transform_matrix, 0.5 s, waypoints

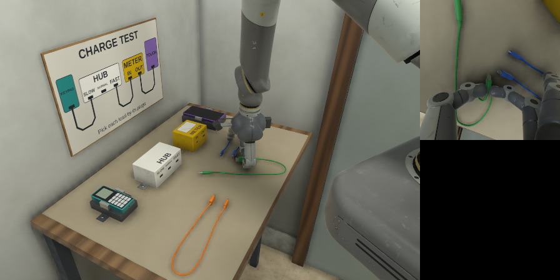R 576 -14 7, 7 -3 -100, 90 -42 8, 2, tips 0 -17 158, 30 113 167, 0 9 156, -30 112 167. Base. Camera -57 481 591, 73 -42 -54, -51 -86 0
matrix: 0.423 0.903 0.073 0.576 0.906 -0.421 -0.030 -0.014 0.003 0.079 -0.997 0.007; gripper: 0.002; thumb: 0.000 -0.017 0.158; index: 0.030 0.113 0.167; middle: 0.000 0.009 0.156; ring: -0.030 0.112 0.167
base: 0.000 0.000 0.000

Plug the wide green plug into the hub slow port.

matrix: 0.423 0.903 0.076 0.578 0.906 -0.422 -0.031 -0.014 0.004 0.082 -0.997 0.025; gripper: 0.000; thumb: 0.000 0.001 0.147; index: 0.030 0.099 0.175; middle: 0.000 -0.012 0.144; ring: -0.030 0.099 0.175
